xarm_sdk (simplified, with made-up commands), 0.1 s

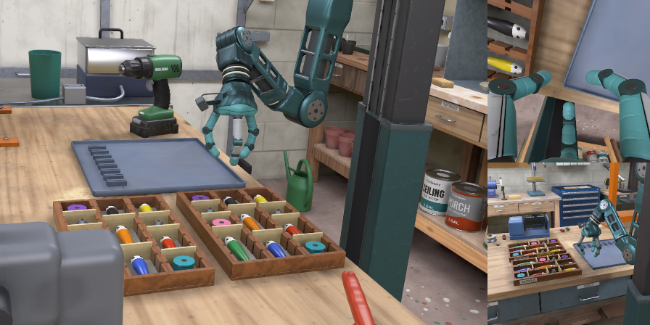R 318 172 85, 0 0 -100, 2 -100 0, 55, tips 0 -36 153, 31 18 153, -31 18 153. Base. Camera 538 1486 490, -18 -94 -30, -98 16 8
arm.set_servo_cartesian([317.8, 171.5, 85.0, -179.8, 0.0, 0.9])
arm.set_gripper_position(314)
arm.move_thumb(0.0, -35.7, 152.7)
arm.move_index(30.7, 17.7, 152.8)
arm.move_middle(-30.9, 17.9, 152.6)
base.move(0.0, 0.0, 0.0)

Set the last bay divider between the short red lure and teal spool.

finish()
